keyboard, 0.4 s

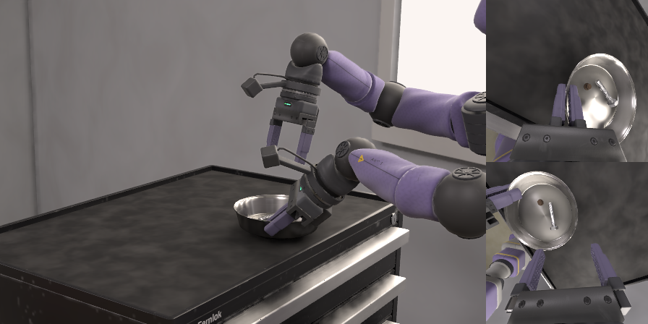R 77 280 1300, -21 97 -16, -60 0 80, 68. L 54 365 1161, -65 68 34, 13 -34 93, 5. Camera 1359, 0 22 98, 100 -2 0

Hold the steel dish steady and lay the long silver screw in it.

R> d3 r5 w10 L> x5
